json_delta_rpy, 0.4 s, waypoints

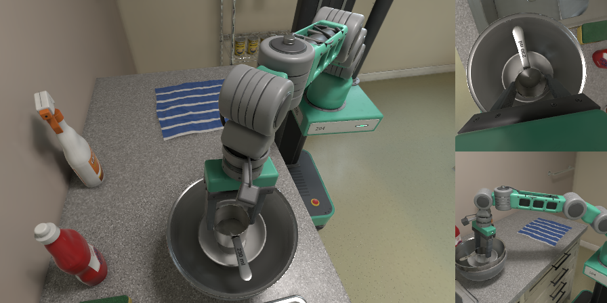R 581 -439 131, 13 -11 -99, 9 -99 12, 72. Camera 787 -479 571, -65 9 -75, 11 99 2

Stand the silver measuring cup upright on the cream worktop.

{"arm": {"position": {"x": -6.3, "y": -4.5, "z": 37.8}, "rotation": {"roll": -1.5, "pitch": -1.9, "yaw": -0.6}, "grip": 0.54}}
